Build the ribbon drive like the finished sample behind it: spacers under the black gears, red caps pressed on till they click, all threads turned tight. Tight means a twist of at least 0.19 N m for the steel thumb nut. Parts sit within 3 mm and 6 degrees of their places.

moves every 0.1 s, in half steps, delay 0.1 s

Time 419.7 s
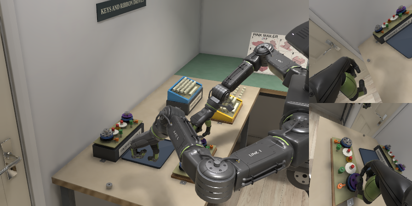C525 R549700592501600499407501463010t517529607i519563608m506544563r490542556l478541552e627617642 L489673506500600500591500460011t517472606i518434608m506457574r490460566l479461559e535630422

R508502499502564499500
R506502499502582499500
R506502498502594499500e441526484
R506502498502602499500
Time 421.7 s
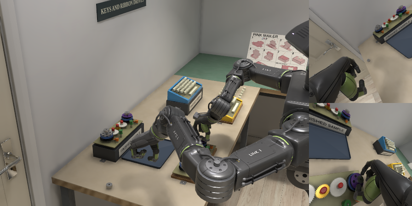C525 R550700592501600500457501590019t517523607i518570608m506544565r490542556l478541552e601632630 L489673506500600500591500460011t517472606i518434608m506457574r490460566l479461559e535630422

R503498501500452500500m500500506r500500505l501500504
R501498502500428500500m500500505r500500503l500500502
R502498504498408501500m500500504r500500502l500500502e578478541
R502496504498396501500r500500502
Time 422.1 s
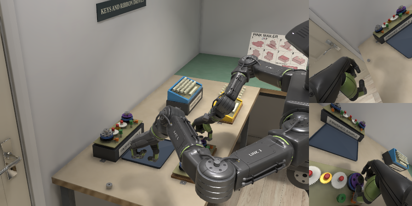C525 R550700592502600500424502565022t517521607i517573608m506544572r490541562l478540556e608629635 L489673506500600500591500460011t517472606i518434608m506457574r490460566l479461559e535630422

R501498502498394501500r500500502e585476531
R500498500499402503500m500500501r500500502l501500502
R499498498499416503500e534460507
R499498498498424501500
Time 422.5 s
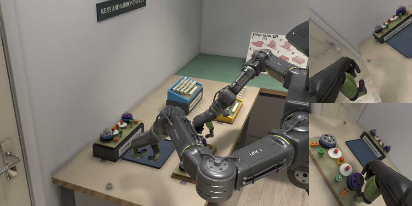C525 R550700592502600500400502496022t517521607i517573608m506544574r490541565l478540559e625623642 L489673506500600500591500460011t517472606i518434608m506457574r490460566l479461559e535630422

R498496501498436501500r500499501l500499501
R500496500498450501500
R500498500500458500500
R500498500501460502500e490494496
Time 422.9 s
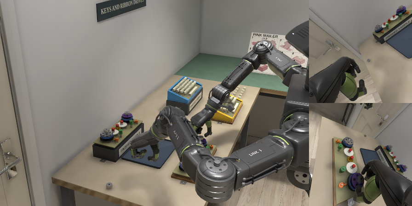C525 R550700592502600500411501454022t517521607i517573608m506544574r490540566l478539560e625613641 L489673506500600500591500460011t517472606i518434608m506457574r490460566l479461559e535630422

R500498500500458500500
R502498499500454500500
R503498497500444500500
R503498497500436500500
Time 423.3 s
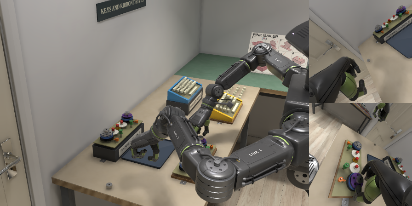C525 R549700592501600501431501427022t517521607i517573608m506544574r490540566l478539560e623616641 L489673506500600500591500460011t517472606i518434608m506457574r490460566l479461559e535630422

R501498497498430501500
R501498497498414501500e447536483
R502498495500400500500
R502498495500392500500e414516461
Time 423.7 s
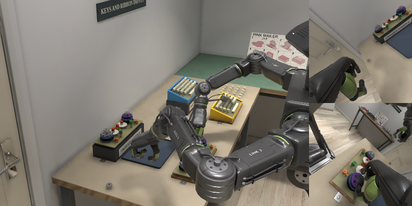C525 R549700592501600500483500401022t517521607i517573608m506544574r490540566l478539560e618625640 L489673506500600500591500460011t517472606i518434608m506457574r490460566l479461559e535630422

R503500497500392500500
R504498498500394500500
R506498498500392500500e422502444
R506498499500392500500
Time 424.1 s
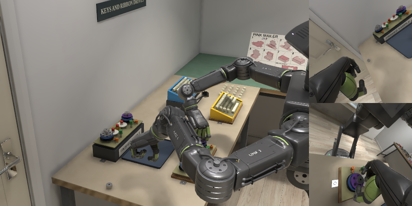C525 R549700591501600499559499419022t517521607i517573608m506544574r490540566l478539560e601629630 L489673506500600500591500460011t517472606i518434608m506457574r490460566l479461559e535630422

R504498500502392499500e437490444
R504502500502394499500
R505498502503402501500
R505498502501426502500e477488477
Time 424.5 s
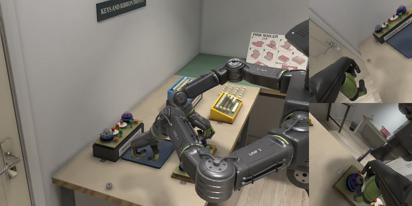C525 R550700590501600499599498486022t517521607i517573608m506544574r490540566l478539560e588628619 L489673506500600500591500460011t517472606i518434608m506457574r490460566l479461559e535629422

R503498503500452500500
R503498503500474500500
R503498501500488500500
hold
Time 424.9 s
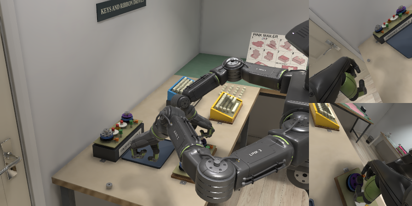C525 R550700590501600499598499518022t517521607i517573608m506544574r490540566l478539560e585626616 L489673506500600500591500460011t517472606i518434608m506457574r490460566l479461559e535629422

hold
R503498501501504502500t501505500i501495500
R503498501501506502500
R503498501500508500500i501495500
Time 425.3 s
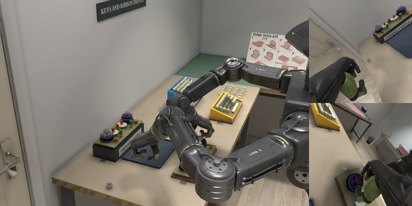C525 R550700590501600500598499517018t517523607i517570608m506544574r490540566l478539560e585626616 L489673506500600500591500460011t517472606i518434608m506457574r490460566l479461559e535629422

R503500501500508500500i500495500
R503500501500508500500t500501500i500495500
R503498501500508500500t500502500i501495500
R503496501500508500500t500503500i500499500
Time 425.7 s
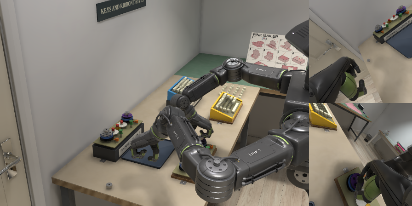C525 R550700591501600500599499511013t517527607i517564608m506544574r490540566l478539560e585626617 L489673506500600500591500460011t517472606i518434608m506457574r490460566l479461559e535629422

R502498499500512500500t500502498i501496498
R502498499500532500500t501510495i502489494m500500497r500501498l501501498
R501498502500556500500t502517491i504482489r500500497e513504514
R501498502501580502500t502517492m500500497l501501497
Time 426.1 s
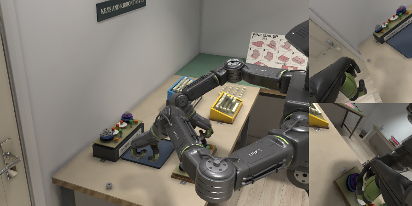C525 R550700590501600500600499493010t517528606i518563608m506544573r490541565l479539559e586627617 L489673506500600500591500460011t517472606i518434608m506457574r490460566l479461559e535629422

R501498502501598502500t502514494i503486492m500500497r500500497l501500497
R502498504500606500500t502516493i503484491m500500497r500500497e550506546
R502500504500608500500t502518491i504482489m500500497r500500497l500500498
R502500504500608500500i504481488m500500497r500500497l500500498e568498552
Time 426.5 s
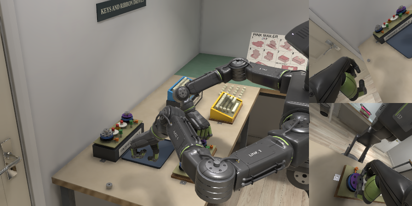C525 R549700590501600500570500428010t517529607i518563608m506544569r490540561l479539556e594629625 L489673506500600500591500460011t517472606i518434608m506457574r490460566l479461559e535630422

R503500503500606500500t503518490m500500497l500500498
R504500505500608500500m500500497r500501497l500501498
R504500505500606500500m500500497l500501498e583486541
R506500504501600502500
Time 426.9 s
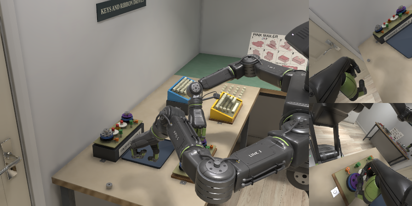C525 R549700591502600500497500400010t516529607i519564608m506544565r490541558l479540553e610628636 L489673506500600500591500460011t517472606i518434608m506457574r490460566l479461559e535630422

R506500504501594502500e559468521
R505500502501578502500m500501499r500501499l500501499
R505500502500556500500
R504500500500544500500e506464498
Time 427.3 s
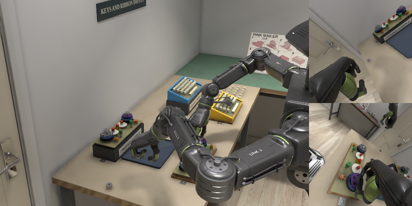C525 R549700592501600500438501422010t516529607i519564608m506545563r490541557l478541552e623621641 L489673506500600500591500460011t517472606i518434608m506457574r490460566l479461559e535630422

R506500499501542502500t504518490r499501499
R506500499503542501500
R508500499499542498500e501482497
R508500499499544498500e514520507
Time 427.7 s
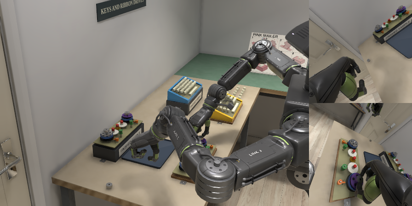C525 R549700592501600500417501445010t517529607i519564608m506545563r490542556l478542551e623612640 L489673506500600500591500460011t517472606i518434608m506457574r490460566l479461559e535630422

R507500497500546500500
R507500497503546501500
R506500498502546499500
R506500498502562499500
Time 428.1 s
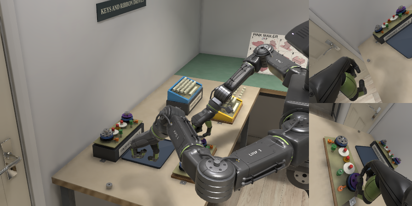C525 R549700592501600500403501476010t517529607i519564608m506545563r490542556l478542551e626618642 L489673507500600500591500460011t517472606i518434608m506457574r490460566l479461559e535630422

R507500497500582500500
R507500497501596502500e443530483
R506500498503604501500e417522473
R505500496502606499500
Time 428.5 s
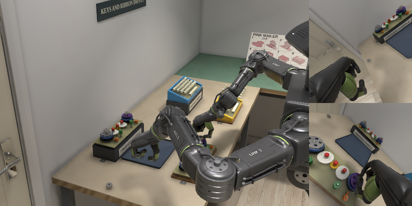C525 R550700592501600499407501538010t518529607i519564608m506545563r490542556l478542551e621625641 L489673506500600500591500460011t517472606i518434608m506457574r490460566l479461559e535630422

R505500496502608499500e407528455
R503500497502592499500
R503498497502564499500
R501498497502536499500
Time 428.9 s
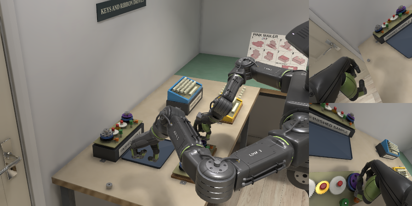C525 R551700592501600500454501589010t517529607i519564608m506545563r490542556l478542551e603630632 L489673506500600500591500460011t517472606i518434608m506457574r490460566l479461559e535630422

L503496501
hold
hold
Rt504518491i503481489
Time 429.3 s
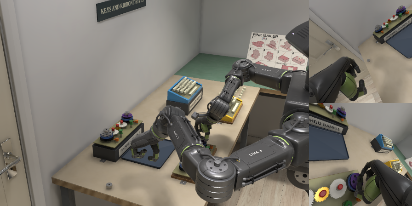C525 R551700592501600500464500593010t517529607i519564608m506545563r490542556l478542551e600632630 L489673506500600500591500460011t517472606i518434608m506457574r490460566l479461559e535630422

R502498499500496500500t502509496i501490495
R502498499500492500500t500499500i501500500
R501500497500490500500t499497500i500502500
R501500497500492500500t499495500i500505500e500494500
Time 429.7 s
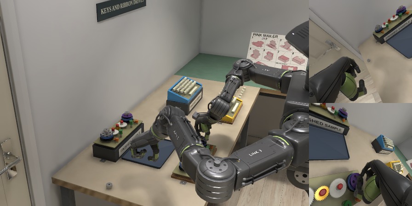C525 R551700592501600500461500592011t518529607i518564608m506545563r490542556l478542551e600632630 L489673506500600500591500460011t517472606i518434608m506457574r490460566l479461559e535630422

R502498499500492500500t499492501i499508499m500499503r500499502l500499501e500488500
R503498501500486500500t499495500i498508499m500500506r500499504l501497503e509492507
R503498501500466500500i499504499m500500506r501497505l501498505
R501498502500442500500t500500499m500500506r500499506l500500504
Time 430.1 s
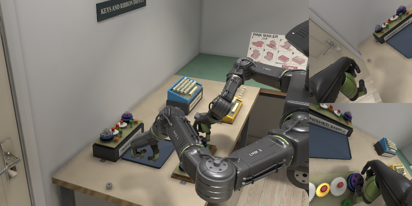C525 R550700591501600500452501588022t516521607i517573608m506544567r490541559l478540553e601630631 L489673506500600500591500460011t517472606i518434608m506457574r490460566l479461559e535629422

R502498504500420500500i500499500m500499505l500500503
R502498504500404500500m500499504r500501503e581476542
R501498502498394501500r500500502l501500502
R500496500498394501500r500500502
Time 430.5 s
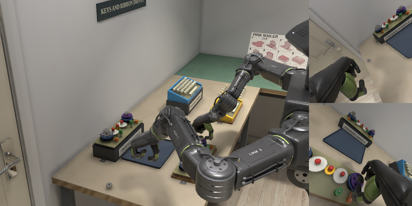C525 R550700592502600500410501543021t517521606i517572607m506544573r490540564l478539557e614627638 L489673506500600500591500460011t517472606i518434608m506457574r490460566l479461559e535629422

R500496500498404501500m500500501l500500502e554470514
R500498500498418501500r500500501e523452503
R500498500498428501500
R499496498498442501500
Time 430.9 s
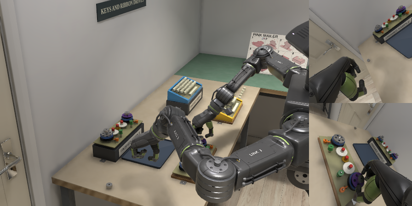C525 R550700592502600500403502476021t517522606i517572607m506543574r490540566l478539559e626619642 L489673506500600500591500460011t517472606i518434608m506457574r490460566l479461559e535630422

R499496498498454501500l501500500
R498496501501460502500
R499498503501460502500e493508499
R502500499500458500500e507544510
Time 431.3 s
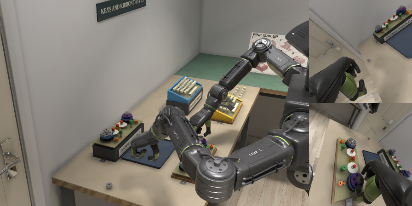C525 R549700592501600501417501444021t517522606i517572607m506544574r490540566l479539559e623611640 L489673506500600500591500460011t517472606i518434608m506457574r490460566l479461559e535630422

R504500498499448498500
R504498498500436500500
R503498497498428501500
R500498496498414501500
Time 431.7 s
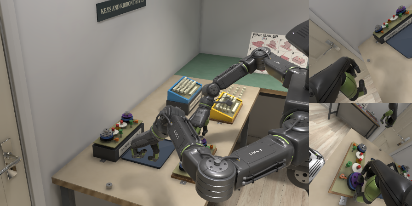C525 R550700592502600501447501415021t517522606i517572607m506544574r490540566l479539559e623621641 L489673506500600500591500460011t517472606i518434608m506457574r490460566l479461559e535629422

R500498496498402501500
R502498495498394501500e420522465
R503498497500392500500
R503498497500392500500e413504448
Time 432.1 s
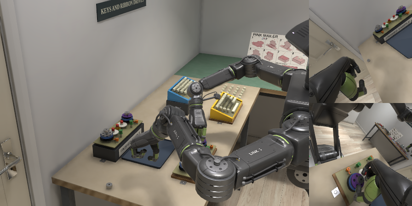C525 R549700591501600499516499401021t517522606i517572607m506544574r490540566l479539559e611629636 L489673506500600500591500460011t517472606i518434608m506457574r490460566l479461559e535629422

R506500498500392500500
R506498498501392502500
R506498499503392501500e439496448
R505498502503392501500
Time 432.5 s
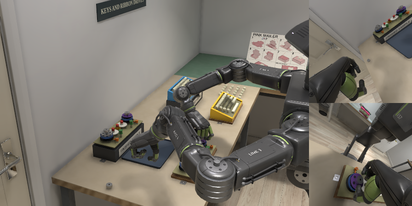C525 R550700590501600498583499444021t517522606i517572607m506544574r490540566l479539559e595630626 L489673506500600500591500460011t517472606i518434608m506457574r490460566l479461559e535629422

R505498502502396499500e460484458
R503498503502418499500
R503500503503444501500
R503500503501468502500
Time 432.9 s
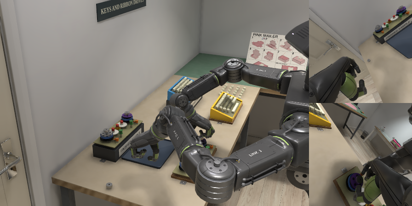C525 R550700590501600500600499508021t517522606i517572607m506544574r490540566l479539559e586627617 L489673506500600500591500460011t517472606i518434608m506457574r490460566l479461559e535630422

R503498503500484500500
hold
hold
R502498499500504500500t500505500i500496500
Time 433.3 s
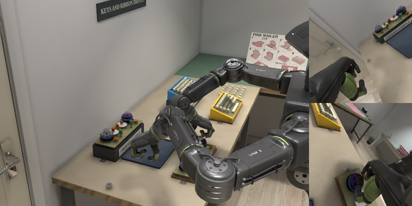C525 R550700591501600500598499519021t517522606i517572607m506544574r490540566l479539559e585627616 L489673506500600500591500460011t517472606i518434608m506457574r490460566l479461559e535630422

R502498499500508500500i500495500
R503498501500508500500
R503498503501508502500t501502500i501495500
R503498501501508502500i501495500
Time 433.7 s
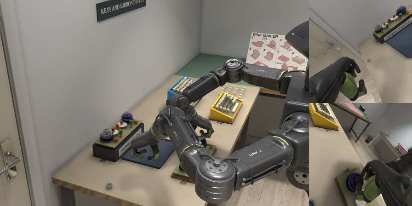C525 R550700590502600500599498514014t517526606i517568607m506544574r490540566l479539559e585627616 L489673506500600500591500460011t517472606i518434608m506457574r490460566l479461559e535630422

R503498501500506500500t501502500i501495500
R503498501500508500500t500503500i500495500
R502498499500512500500t500501500i499500500e500496500
R502500499500532500500t500506497i501493496m500500498r500500499l500500499
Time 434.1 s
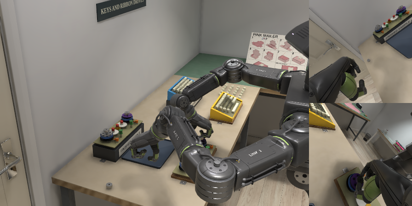C525 R550700591501600500600499508011t517528607i518563608m506544574r490540566l479539559e586627617 L489673506500600500591500460011t517472606i518434608m506457574r490460566l479461559e535630422

R500500500500556500500t501514493i503486492m500500497r500500497l500500497
R501498502500580500500t502519491i504481489m500500497e524512525
R501498502501598502500m500500497r500500497
R502500504501606502500t502521490i504480488m500500497r500500497l501501498e551508548
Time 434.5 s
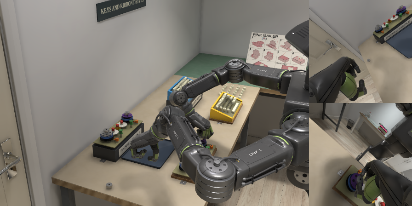C525 R550700590501600500592499461009t517529607i518563608m506544571r490540563l479539557e589629620 L489673506500600500591500460011t517472606i518434608m506457574r490460566l479461559e535629422

R502500504500606500500i504479488m500500497l501501498
R502500504500606500500m500500497r500500497l501501498e572500552
R502500506500608500500t503521489m500500497r500500497l500500498
R504500505500608500500e586490548
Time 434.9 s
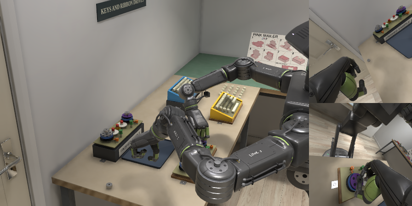C525 R549700591501600500536500407009t517529607i518563609m507544568r490540560l479540554e601630631 L489672506500600500591500460011t517472606i518434608m506457574r490460566l479461559e535630422

R504502505501606502500m500500497r500501497l500500498
R506500504501600502500e574478531 Le498500501
R506500504501592502500
R506500504500578500500m500501498r499501499l500501499
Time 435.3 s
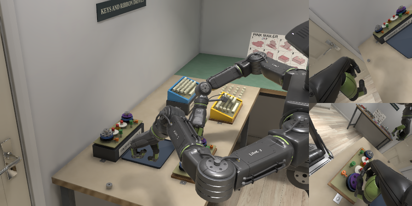C525 R549700591501600500461501408009t517529607i519563609m507544564r490541557l479540552e618626640 L489673506500600500591500460011t517472606i518434608m506457574r490460566l479461559e535629422

R507500501500560500500e521458504
R507502501500548500500
R507502501502546499500t503521488r500502499
R509502501502544499500e501470497
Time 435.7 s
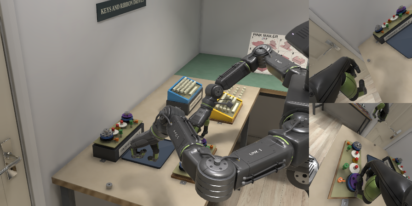C525 R549700592501600499425500434010t518529607i519563609m507545563r490542556l478541551e624618641 L489673506500600500591500460011t517472606i518434608m506457574r490460566l479461559e535629422

R508502499502544499500e508500503 Le498506501
R508502499500546500500e517526508
R508500499500548500500
R508500499502548499500
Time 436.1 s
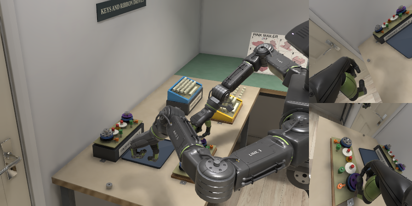C525 R549700592501600499407501463010t518529607i519563609m507545563r490543556l478541551e626617642 L489673506500600500591500460011t517472606i518434608m506457574r490460566l479461559e535630422

R508502499502558499500
R507502497502576499500
R507500497502590499500e451530488
R507500497502600499500e423520476
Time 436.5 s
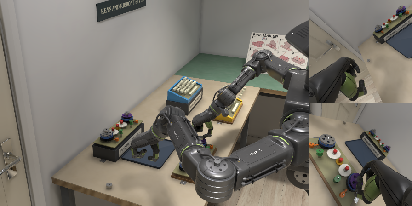C525 R550700592501600499401501512010t518529607i519563609m507545563r490543556l478541551e625624642 L489673506500600500591500460011t517472606i518434608m506457574r490460566l479461559e535630422

R507500495502606499500e410520467
R505500496502606499500e405526456
R505500496502598499500
R505500496502574499500
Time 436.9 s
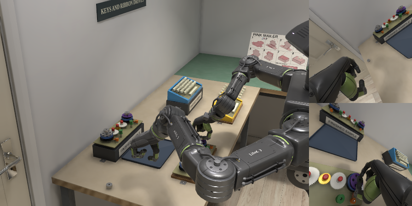C525 R550700592501600499438501578010t518529607i519563609m507545563r490543556l478541551e609629635 L489673506500600500591500460011t517472606i518434608m506457574r490460566l479461559e535630422

R503500497502548499500
R503500497502522499500
hold
R501500497
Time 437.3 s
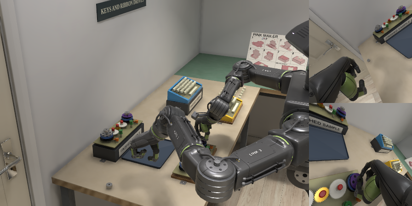C525 R551700592501600500465500594010t518529607i519563609m507545563r490543556l478541551e600633630 L489673506500600500591500460011t517472606i518434608m506457574r490460566l479461559e535630422

hold
Rt502514493i502486492
R501500497500494500500t500504499i500496499
R501500497500490500500t500498500i500501500
R501500497500490500500t500496501i500504500
R502500499500492500500t500493500i500508500m500500501r500499501l500500501
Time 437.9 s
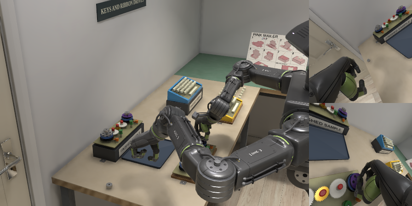C525 R551700592501600500462500592010t518529607i518564609m507545563r490543556l478541551e601633630 L489673506500600500591500460011t517472606i518434608m506457574r490460566l479461559e535630422

R502500499500490500500t499492499i499510499m500499505r500498504e504490505
R503498501500482500500t499496499i498506499m500498507r500499503l501498505
R501496502500462500500t499499499i499502499m500498508r500499506l500499503
R503498503500438500500m500500506l501497504
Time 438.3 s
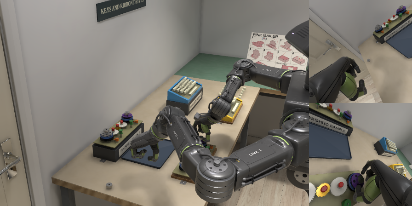C525 R550700592501600500453501588023t517521607i517573608m507543567r490541559l478541553e602632631 L489673506500600500591500460011t517472606i518434608m506457574r490460566l479461559e535630422

R502498504500416500500i500499500m500501504r500500502l501498503e568476538
R501498502498400501500r500500502l501499503
R500498500498394501500r500500502
R501498502499396503500m500500501e576474524 Le499502503
